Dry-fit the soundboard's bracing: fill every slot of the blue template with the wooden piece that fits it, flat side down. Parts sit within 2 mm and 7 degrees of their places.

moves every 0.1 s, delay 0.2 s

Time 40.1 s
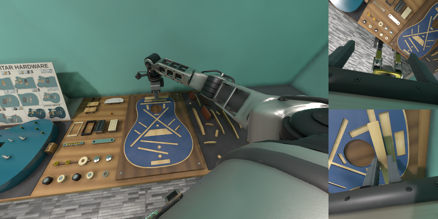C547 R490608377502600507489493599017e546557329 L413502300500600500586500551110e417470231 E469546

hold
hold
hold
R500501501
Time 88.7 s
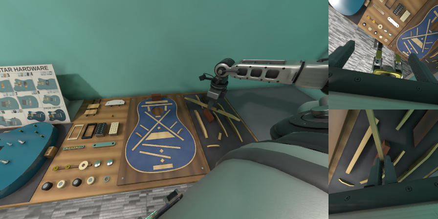C547 R559605353502600499553499585007e607534304 L413502300500600500586500551110e417470231 E469546

R468499491499481500500
R468500491499481500500e485512515
R468500490499481500500
R468500490500480500500
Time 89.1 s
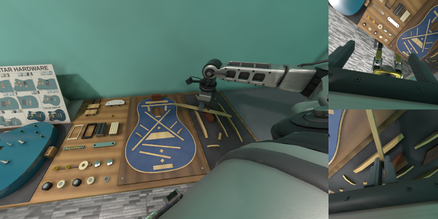C547 R545605349503600499527500596007e601540310 L413502300500600500586500551110e417470231 E469546

R469501490499480500500
R469501491499481500500
R468501491499481500500
R468502490499481499500
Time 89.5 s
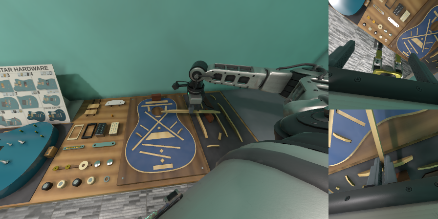C547 R531605345503600499498501600007e594546316 L413502300500600500586500551110e417470231 E469546

R468503490499481499500
R468503491499480500500
R468503490499480500500
R468503490499481500500
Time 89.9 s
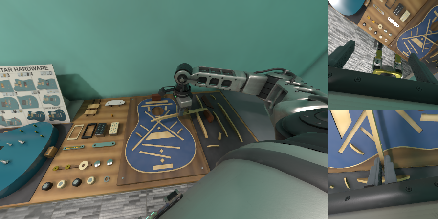C547 R518606340505600499470503595007e583552322 L413502300500600500586500551110e417470231 E469546

R468504491499481500500
R469506491499481500500
R469506491499481500500
R468507490499481500500
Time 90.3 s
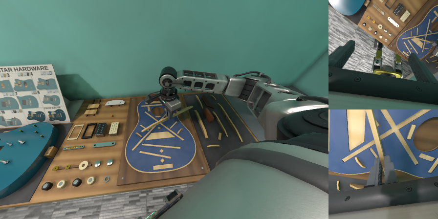C547 R504607336506600498444505583007e570556326 L413502300500600500586500551110e417470231 E469546

R469509490499481501500
R475512492499484501500
R484514495499490500500
R492512498500495500500
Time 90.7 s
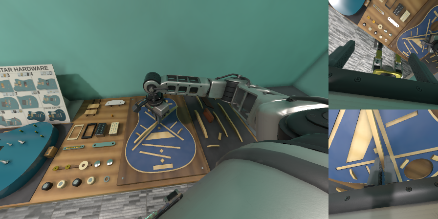C547 R491611332506600498423505564007e559559328 L413502300500600500586500551110e417470231 E469546

R497506499
hold
hold
hold
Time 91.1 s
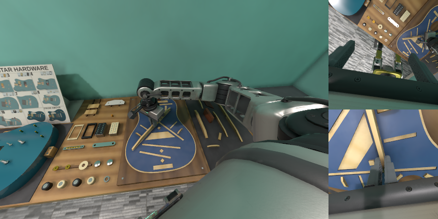C547 R488615332506600499419506558007e556561328 L413502300500600500586500551110e417470231 E469546

R500502501
R500504501
R500504500
R500502499500501500500
R500501499501501502500
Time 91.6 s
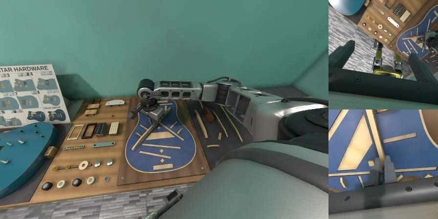C547 R488616332506600499419506558007e556561328 L413502300500600500586500551110e417470231 E469546

R499501499502500504500
R500502500502500504500
R500503500500500503500
R500503500
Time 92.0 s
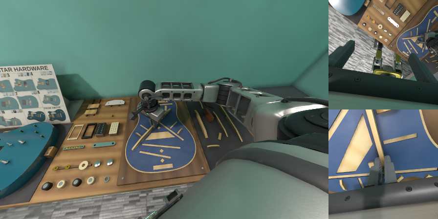C547 R487616331502600501419501559007e559562327 L413502300500600500586500551110e417470231 E469546

hold
hold
R500500500500500500510
hold
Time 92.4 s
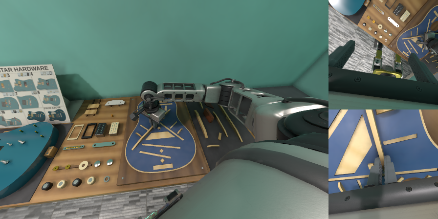C547 R487617331500600500419500559007e559562327 L413502300500600500586500551110e417470232 E469546

hold
hold
R501493500500499500500
R503481501
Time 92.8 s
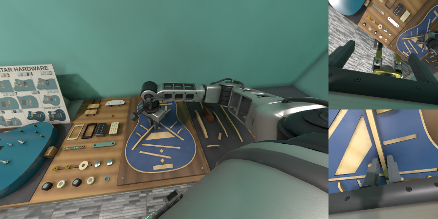C547 R487617331500600500419500559017e559562327 L413502300500600500586500551110e417470231 E469546

R513473503500496500500
R529474504500490500500
R543480506500486500500
R549487508500484500500
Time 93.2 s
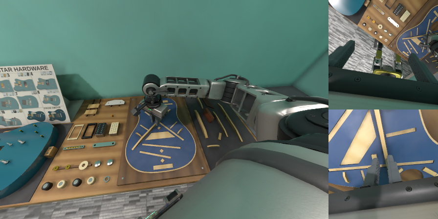C547 R494608332500600500415500553017e566557327 L413502300500600500586500551110e417470232 E469546

R551494508500483500500
R551499508500482500500
R552501508500483500500
R552504508499483499500
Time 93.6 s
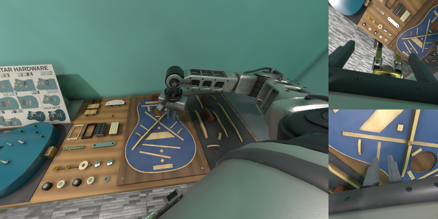C547 R515604336500600501405499530017e586549321 L413502300500600500586500551110e417470231 E469546

R551508508499483499500
R550511508500483500500
R547514508500484500500
R541518506500486500500
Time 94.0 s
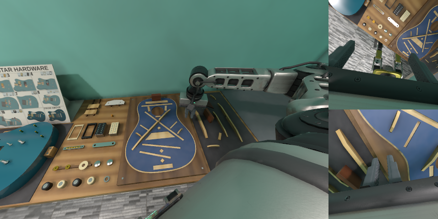C547 R539608339500600500400500503017e602539310 L413502300500600500586500551110e417470231 E469546

R529519505500490500500
R518518503500494499500
R508514501500497499500
hold
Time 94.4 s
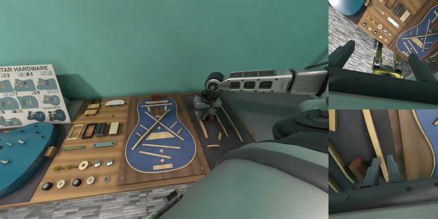C547 R550615341500600500400500490017e607535304 L413502300500600500586500551110e416470231 E469546

R500502500
hold
hold
R500499500500500500506
hold
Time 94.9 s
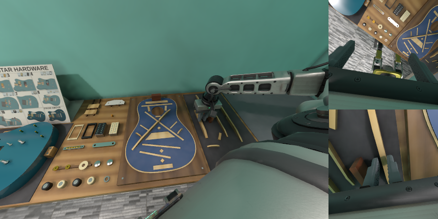C547 R551617341500600500401500490017e607535304 L413502300500600500586500551110e417470231 E469546

R500500500
hold
R500502500
R500505500
R500509500
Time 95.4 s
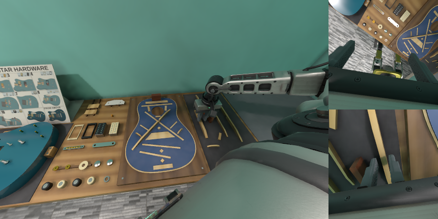C547 R551617341500600500401500490023e607535304 L413502300500600500586500551110e417470231 E469546

R500510500
R500508500
hold
hold
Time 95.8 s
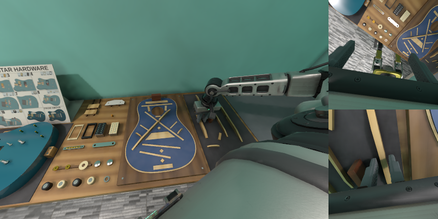C547 R551620341500600500401500490023e606537305 L413502300500600500586500551110e417470231 E469546

R500500500
hold
R500500500500500500477
hold
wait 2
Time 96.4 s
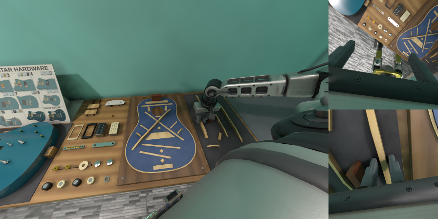C547 R551621341500600500401500490011e606537305 L413502300500600500586500551110e417470231 E469546

R497493501500502500500
R492481504500506500500
R485475508501511500500
R478478511501516500500
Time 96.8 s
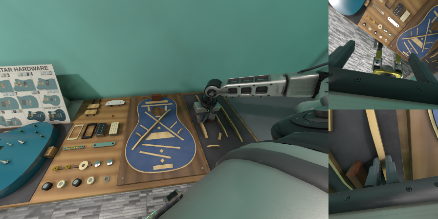C547 R550619341500600500400500492011e606536305 L413502300500600500586500551110e417470231 E469546

R474484513500519500500
R473488514500519500500
R474491513501519500500
R474493513501519500500
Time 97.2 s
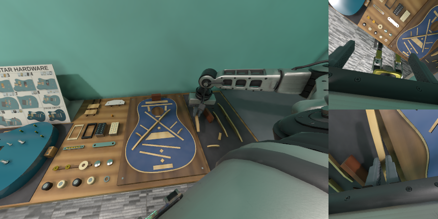C547 R539610347501600500402500519011e600541311 L413502300500600500586500551110e417470231 E469546

R474495514501520501500e478509517
R473496514501520501500
R474497513501519500500
R474498513501519500500
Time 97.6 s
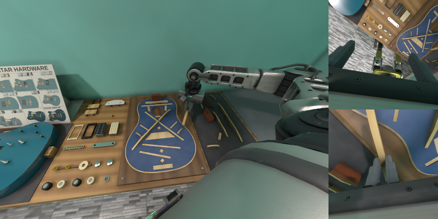C547 R528607353500600502411500547011e591545318 L413502300500600500586500551110e417470231 E469546

R474499513501519500500
R474500514501519501500
R474500514501519501500
R474501513501520501500
